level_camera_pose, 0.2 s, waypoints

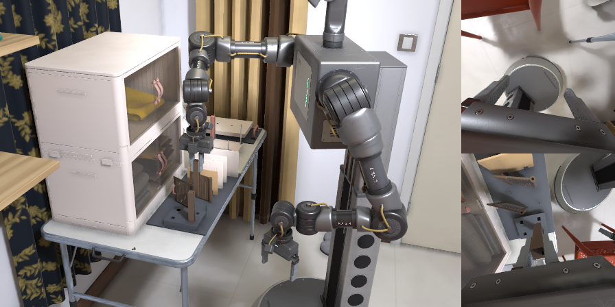R -109 782 1473, -1 100 0, 96 1 -27, 19. L 174 1017 1216, 0 100 1, -70 -1 71, 110. Base. Camera 1006, 1 44 90, 100 -2 0
R473695618499600500596501473019 L543754554500600501430499571110 B500500500

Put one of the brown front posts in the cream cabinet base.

R473684622499600500599501485000 L544754554
